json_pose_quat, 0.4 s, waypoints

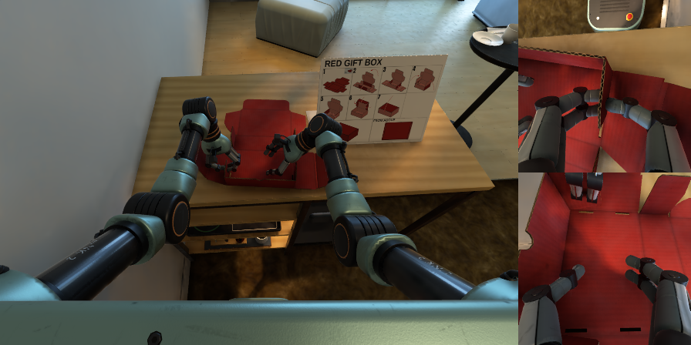R 594 -37 862, 7 62 -78, 100 -2 8, 58, tips 0 -38 145, 12 38 146, -12 38 146. L 565 106 857, -19 -23 -95, -3 97 -23, 0, tips 0 9 126, 12 -7 129, -12 -6 131. Base. Head 0 57. Camera 124 1 1532, 54 0 -84, 0 -100 0
{"right": {"position": [0.594, -0.037, 0.862], "rotation": [0.202, -0.665, -0.671, -0.259], "gripper": 0.058, "thumb": [0.000, -0.038, 0.145], "index": [0.012, 0.038, 0.146], "middle": [-0.012, 0.038, 0.146]}, "left": {"position": [0.565, 0.106, 0.857], "rotation": [0.098, 0.003, -0.988, 0.116], "gripper": 0.000, "thumb": [0.000, 0.009, 0.126], "index": [0.012, -0.007, 0.129], "middle": [-0.012, -0.006, 0.131]}, "base": [0.000, 0.000, 0.000], "head": [-0.002, 0.999]}

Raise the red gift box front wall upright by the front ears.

{"right": {"position": [0.590, -0.075, 0.924], "rotation": [0.275, -0.618, -0.643, -0.360], "gripper": 0.073, "thumb": [0.000, -0.046, 0.145], "index": [0.012, 0.045, 0.147], "middle": [-0.012, 0.044, 0.146]}, "left": {"position": [0.559, 0.104, 0.849], "rotation": [0.099, 0.003, -0.988, 0.119], "thumb": [0.000, -0.005, 0.120], "index": [0.012, 0.009, 0.120], "middle": [-0.012, 0.013, 0.113]}}
